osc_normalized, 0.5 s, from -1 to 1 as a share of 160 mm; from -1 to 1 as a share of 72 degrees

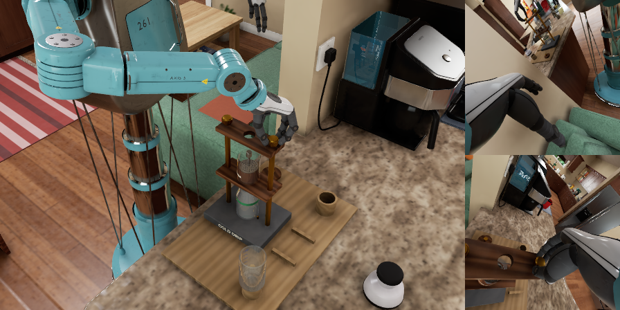R 532 -200 329, 0 -1 -100, 70 71 -1, 18, tips 14 31 124, 21 64 125, 4 64 125. L 200 510 244, 0 0 -100, -64 77 0, 96, tips 15 12 123, 21 -106 124, 4 -106 125. Base. Camera 772 -912 938, -32 68 -66, 91 42 -1

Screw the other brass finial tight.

[0.007, 0.013, 0.002, 0.005, -0.003, -0.605, 0.94, 0.001, 0.008, 0.000, 0.000, 0.000, 0.000, 0.000, -0.008, 0.000, 0.000, 0.000, 0.000, 0.000, 0.000, 0.000, -1.00, 0.000, 0.000, 0.000, 0.000, 0.000, 0.000, 0.000, 0.000, 0.000, 0.000, 0.000, 0.000]
